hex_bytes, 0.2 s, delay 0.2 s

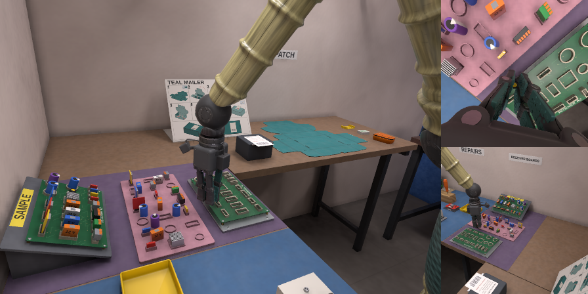R -8 391 636, -1 100 0, 56 1 83, 10. Base. Camera 448, 2 37 93, 100 -6 0

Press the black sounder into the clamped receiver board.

9429D580C7ED7FE950FF6800800800
